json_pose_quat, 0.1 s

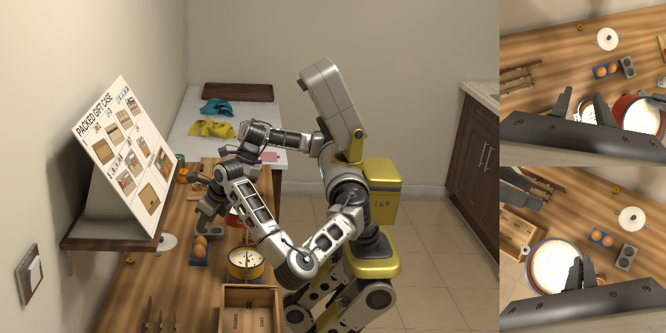R 398 91 235, 32 27 -91, 66 -75 1, 5. L 461 240 237, 31 -28 -91, -50 -86 10, 40. Base. Camera 336 1408 981, 1 -90 -43, -100 -2 3
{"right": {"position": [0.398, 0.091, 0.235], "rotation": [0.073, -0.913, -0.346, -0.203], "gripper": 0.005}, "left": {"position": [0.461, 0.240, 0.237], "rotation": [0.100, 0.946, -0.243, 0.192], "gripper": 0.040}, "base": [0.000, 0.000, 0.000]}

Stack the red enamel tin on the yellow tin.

{"right": {"position": [0.385, 0.132, 0.230], "rotation": [0.078, -0.912, -0.347, -0.204], "gripper": 0.000}, "left": {"position": [0.470, 0.244, 0.245], "rotation": [0.102, 0.955, -0.191, 0.203]}}
